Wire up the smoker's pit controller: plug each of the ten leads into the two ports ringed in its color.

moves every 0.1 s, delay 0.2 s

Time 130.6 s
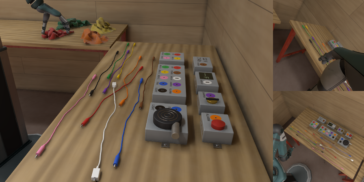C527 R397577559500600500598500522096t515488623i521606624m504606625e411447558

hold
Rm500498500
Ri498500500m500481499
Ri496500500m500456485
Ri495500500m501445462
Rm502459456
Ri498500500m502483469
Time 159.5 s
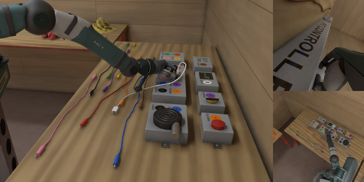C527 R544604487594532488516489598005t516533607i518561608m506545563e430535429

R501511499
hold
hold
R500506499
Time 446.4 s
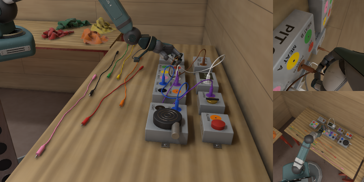C527 R546597502567547443564500577000t518537606i520551607m507543570e439500508

R498508499t502514492i503487491m500500497
R499509499m500500497
R500510499m500500497
R500510499
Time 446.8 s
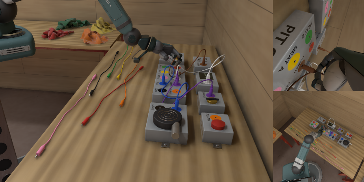C527 R546598502568547443564500577000t517537606i519552608m507543566e439501508

R499509500
R498508500m500502499
R498509500
R498510499
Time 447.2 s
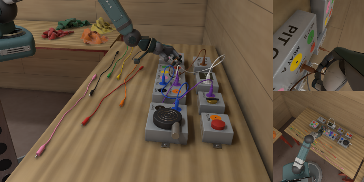C527 R546599502568547443564500576000t517537606i519552608m507543564e439501508

hold
hold
R499505500
R499502500t503513493
Rt503508496i502493495m500500502
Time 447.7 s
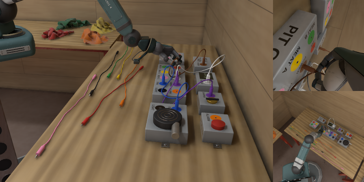C527 R546599502568547443564499576000t516537605i519552608m507545563e439502508

R499502500t502499500i500504499m500499506
Rt501492501i498512500m500498508
Rt500491502i496513500m500500506
Rt499492501i497510500m500500506
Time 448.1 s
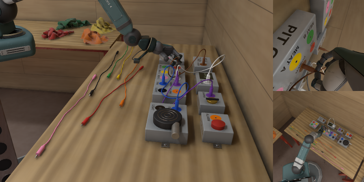C527 R546599502567547443564500576000t518537605i521555608m507544567e439501508

Rt500497500i499503500
Ri499500500
hold
hold
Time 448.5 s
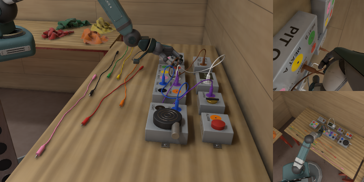C527 R546599502567547443564500577011t518528606i518565608m507544574e439501508

R496496503m499500501
R491491507500499500500
R486484511500498500500
R481478512500498500500
R469478509500498500500t500504499i501496499m500500499
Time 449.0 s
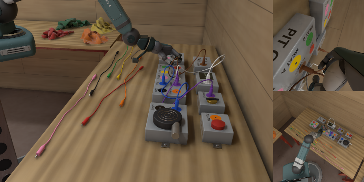C527 R544598503568547444564500577011t518529606i517565608m506544574e438499508

R457480506t500501500i500499500
R446483503500499500500t500506498i501495498m500500498
R440486499t500499500i499500500m500500501
R440492488502503502500t500504499i501495498m500500499
